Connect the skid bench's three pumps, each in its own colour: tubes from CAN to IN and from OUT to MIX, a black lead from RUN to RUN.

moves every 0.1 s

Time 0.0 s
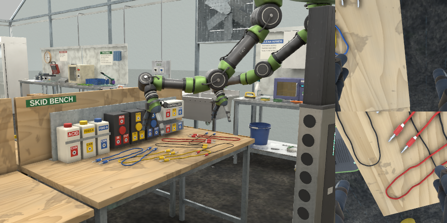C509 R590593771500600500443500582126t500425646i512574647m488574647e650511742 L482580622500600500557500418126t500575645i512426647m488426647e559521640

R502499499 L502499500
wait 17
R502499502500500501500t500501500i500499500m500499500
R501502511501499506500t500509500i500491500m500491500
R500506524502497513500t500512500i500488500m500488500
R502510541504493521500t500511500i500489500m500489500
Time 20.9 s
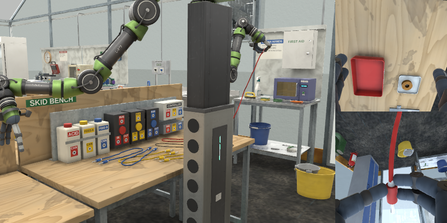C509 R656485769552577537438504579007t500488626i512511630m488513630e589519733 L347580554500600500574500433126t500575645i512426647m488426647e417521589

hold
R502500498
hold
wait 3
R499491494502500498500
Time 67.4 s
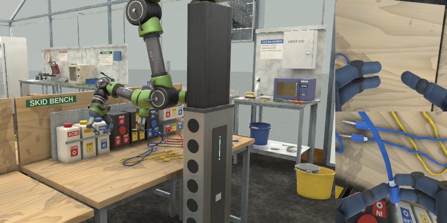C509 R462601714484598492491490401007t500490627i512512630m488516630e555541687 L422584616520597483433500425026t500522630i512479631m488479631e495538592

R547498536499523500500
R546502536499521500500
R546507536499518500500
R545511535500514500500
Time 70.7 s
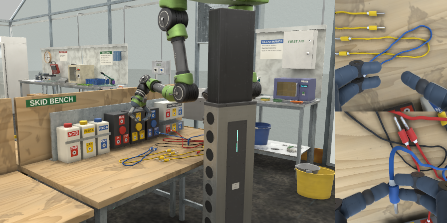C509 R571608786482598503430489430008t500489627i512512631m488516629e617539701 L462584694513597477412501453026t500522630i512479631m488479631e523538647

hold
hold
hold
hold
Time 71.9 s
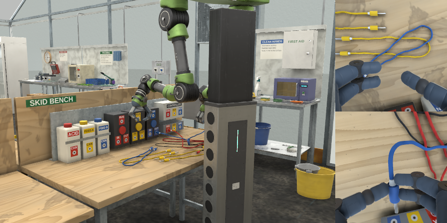C509 R560608803482598503430489430008t500489628i512512631m488516629e606541718 L462584695512597477412500453026t500522630i512479631m488479631e523538647

R467515544t500511493i500489494m500491496
R468524540t500512492i500488493m500490495
R469529536t500514491i500486493m500489495
R471529530
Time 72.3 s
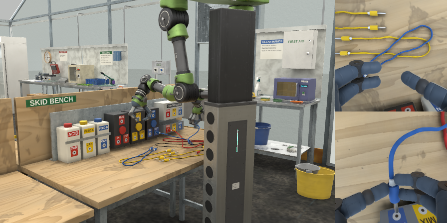C509 R548616818482598502430489429007t500490627i512512631m488516629e594540735 L462584695512597477412500453026t500522630i512479631m488479631e523538647

R474526525
R480519518m500488495
R486513512
R493507506
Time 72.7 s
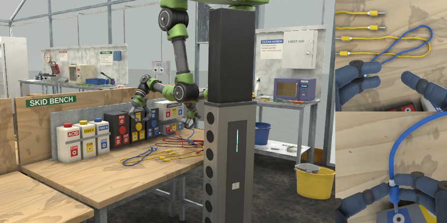C509 R540624825482598502430489429007t500490627i512512631m488516630e585536746 L462584695512597477412500453026t500522630i512479631m488479631e523538647

Rt500511494i500489494m500491496
Rt500509494m500492496
hold
Rt500510494i500490495
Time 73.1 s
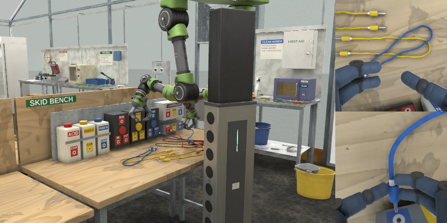C509 R539625826482598502430489429007t500489628i512512631m488516630e584535748 L462584695512597477412500453026t500522630i512479631m488479631e523538647

R500499500500499500500
R496498504499498499500
R491497508498497498500
R487497511
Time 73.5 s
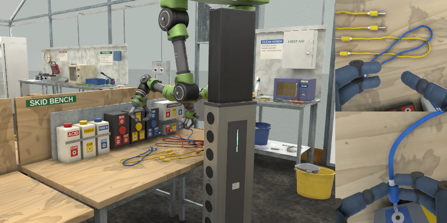C509 R537624828483599501432489428007t500489628i512512631m488516630e583534750 L462584695512597477412500453026t500522630i512479631m488479631e523538647

R487498511499498498500
R489498510
R491498508
R494498505
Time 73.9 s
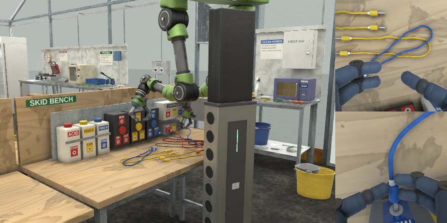C509 R533624832484599500433489427007t500489628i512512631m488516630e578530756 L462584695512597477412500453026t500522630i512479631m488479631e523538647

hold
hold
hold
R497499503
R493498506
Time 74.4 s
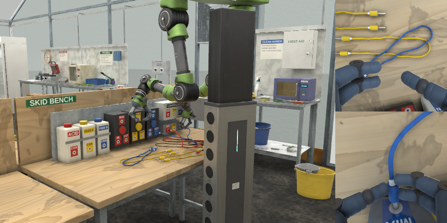C509 R533624832484599500432489427007t500489628i512512631m488516630e576529757 L462584695512597477412500453026t500522630i512479631m488479631e523538647

R489498509
R487497511501500501500t500512493i500489494m500491496
R488498510501500501500t500513491i500487493m500489495
R486497512502500502500t500514490i500486492m500488494
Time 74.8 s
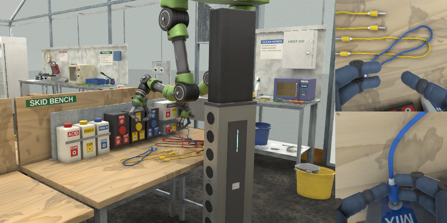C509 R531624834485599499432489427007t500489628i512512631m488516630e573526761 L463584695512597477412500453026t500522630i512479631m488479631e523538647

R485496513
R484496514502501502500
R488497510
R489496509
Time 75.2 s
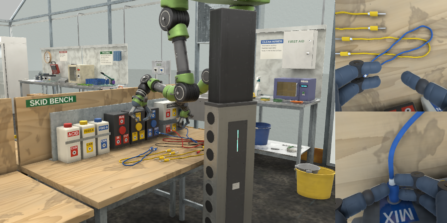C509 R529624836484599500432489427007t500490627i512512631m488516630e571523764 L463584695512597477412500453026t500522630i512479631m488479631e523538647

R489496510
hold
hold
hold
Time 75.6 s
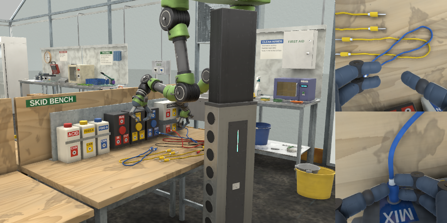C509 R529624836483599501432489427007t500490627i512512630m488516630e570523765 L463584694512597477412500453026t500522630i512479631m488479631e523538647

R496498504
R502499498
R503499497
R502500497500500500500
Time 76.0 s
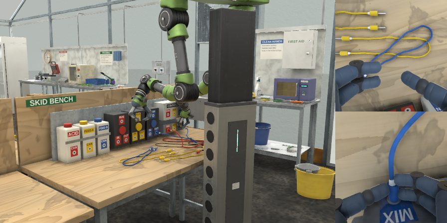C509 R529624835482598502433489427007t500490627i512512630m488516630e573526761 L462584695513597477412500453026t500522630i512479631m488479631e523538647

hold
R501499498
hold
hold
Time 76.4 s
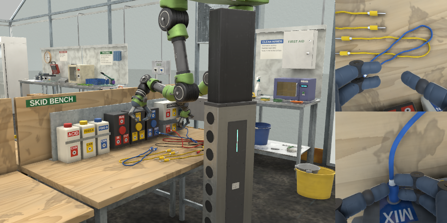C509 R529624835482598502433489427007t500490627i512512631m488516630e573526761 L462584695512597477412500453026t500522630i512479631m488479631e523538647

hold
Rt500512493i500488494m500490495 L503507506
Rt500503498i500497497m500496498 L507515514502503501500
Rt500492501i500506499m500503500 L511526525506511502500
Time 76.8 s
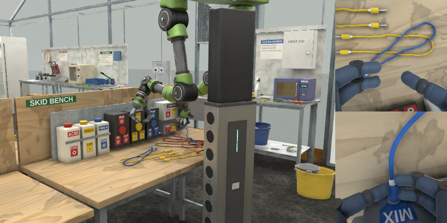C509 R529624835482598502433489427008t500489628i512512631m488516630e573526761 L463588698511597478411500455026t500522630i512479631m488479631e522538647

R503499497t500488502i500510500m500506501 L513532531511520502500
R506494495t500487502i500510500m500506500 L514534532515527502500
R511486491t500492502i500507501 L514532530518530501500
R519474484t500498500i500502500m500502500 L513531529519530500500
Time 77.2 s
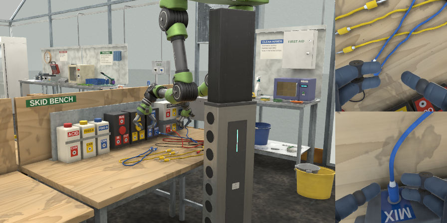C509 R531621833483598502432489427028t500476630i512522631m488522630e576529758 L468600710505600492401504485026t500522630i512479631m488479631e521536641

R528464476499501499500 L512531529519530499500
R534459471498502497500t500501500 L512531529517528497500
R537458469497504495500 L511531528515525497500
R540462468496505494500 L509528527511517497500
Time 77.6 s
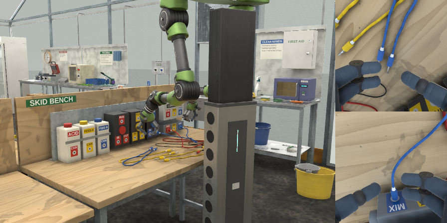C509 R543607823486599500430490429027t500477630i512522631m488522630e587537744 L472611721509599509402507519026t500522630i512479631m488479631e523535637

R542467467495506493500 L508523523507510498500
R545474465495506492500 L505514515
R546478463494507492500
R548482461494507491500 L501501501
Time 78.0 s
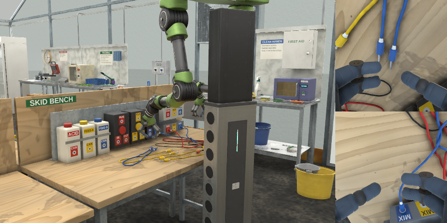C509 R559598811495600495424493436027t500477630i512522630m488522630e596540732 L473616726511599512403507525026t500522630i512479631m488479631e521536640

R549484461493508491500
R550486461493508491500
R549486462493508492500
R549486462493507492500
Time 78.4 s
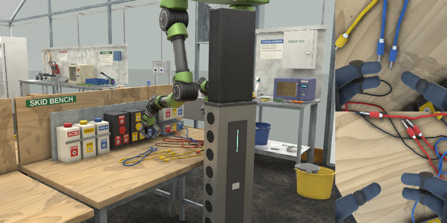C509 R576593797504599487417496444027t500477630i512522630m488522630e603541722 L474616726511599513403507525026t500522630i512479631m488479631e521536640

R548486461493507492500
R549486461494507493500
R548486461495506494500
R546487464496504495500
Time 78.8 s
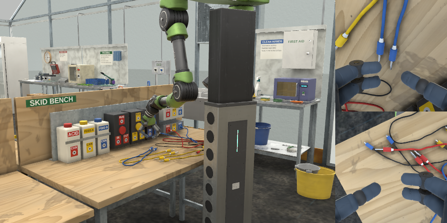C509 R594588784510597480413499451027t500477630i512522630m488522630e609541710 L474616726511599513403507525026t500522630i512479631m488479631e521536640

R541488467497503497500
R535490472498502498500
R528492478
R517495486
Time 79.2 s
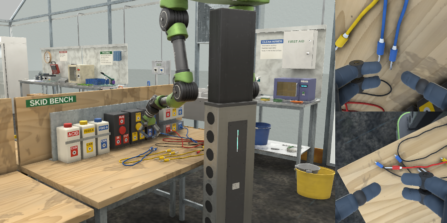C509 R606585774511597478412499453027t500477630i512522630m488522630e612539699 L474616726511599513403507525026t500522630i512479631m488479631e521536640

hold
hold
hold
hold
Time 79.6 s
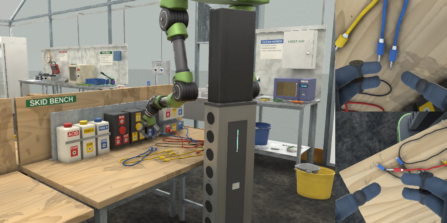C509 R607584773512597477412500453027t500477630i512522630m488522630e613538697 L474616726511599513403507525026t500522630i512479631m488479631e521536640

hold
L498506499500501500500
L496513499499503501500
L496523499498505501500
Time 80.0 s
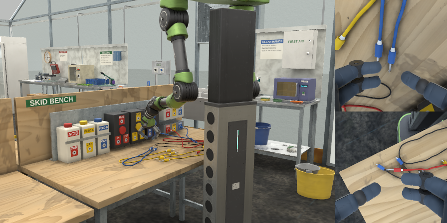C509 R607584773512597477412500453027t500477630i512522630m488522630e613538697 L473619726510599512404507527026t500522630i512479631m488479631e521536641

L498529499498505501500
L499530500
L500526500500502500500
R501500499 L501519499
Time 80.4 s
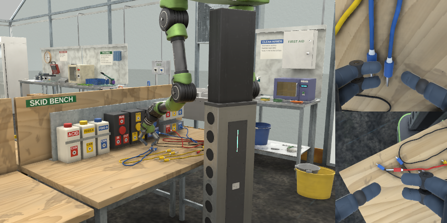C509 R607584773512597477412500453027t500477630i512522630m488522630e613538697 L472629726511599510405507531026t500522630i512479631m488479631e519538644

L501512499
hold
L500503500
L500506499
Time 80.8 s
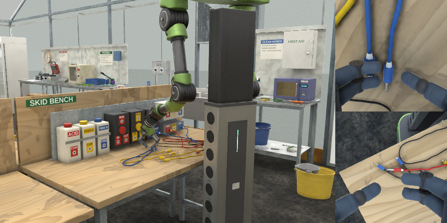C509 R607584773512597477412500453027t500477630i512522630m488522630e613538696 L472631726510599510405507531026t500522630i512479631m488479631e519538645

L501510499
L503509498
L505506498
hold
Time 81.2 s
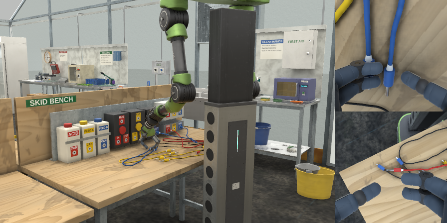C509 R607584773512597477412500453027t500477630i512522630m488522630e613538696 L473633726511599510405507531025t500522630i512481628m488479631e518538646

L502503498
Li500496504
L501503499i500495504
Li500495504
Li500494505
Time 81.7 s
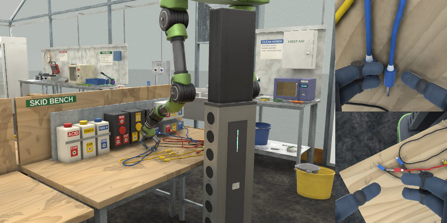C509 R607584773512597477412500453027t500477630i512522630m488522630e613538696 L473633725511599510405507531025t500522630i512481628m488479631e518538646

hold
Li500493505
L502502498500499501500i500493505
L502500498
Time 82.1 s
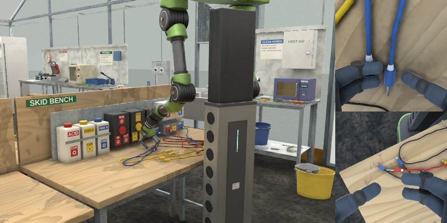C509 R607584773512597477412500453027t500477630i512522630m488522630e613538696 L473633725511599509405507531026t500522630i512480630m488479631e518538646

L497500499i500492505
L491501501501499501500
L485502504
L482502505
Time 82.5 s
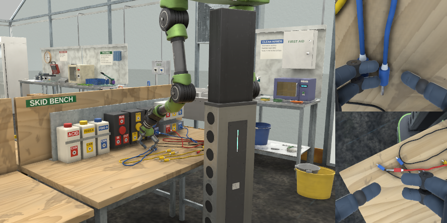C509 R607584773512597477412500453027t500477630i512522630m488522630e613538696 L470633726510599510405507530029t500522630i512474634m488478631e519538647

L482502505i500499501
L484502504i500503498
L490504503i500505497
L495505502
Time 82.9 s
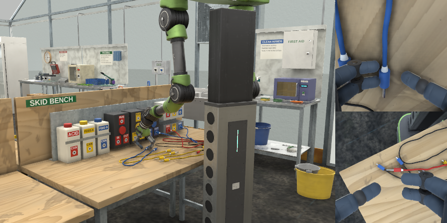C509 R607584773512597477412500453027t500477630i512522630m488522630e613538696 L465634728510599510405506530028t500522630i512476632m488478631e518539651

Li500503498
L500502499
hold
Lt500501500
hold
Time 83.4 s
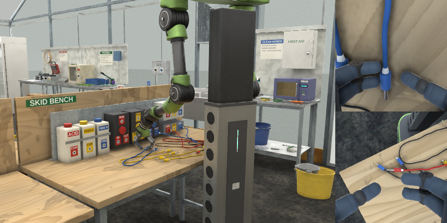C509 R607584773512597477412500453027t500477630i512522630m488522630e613538696 L465635728510599510405506530026t500522629i512478631m488478631e517540652

Lt500496500i500504500m500505500
L501501499i500505500
L502502499500499501500i500505500m500505500
L502505499t500496501i500505500m500505500
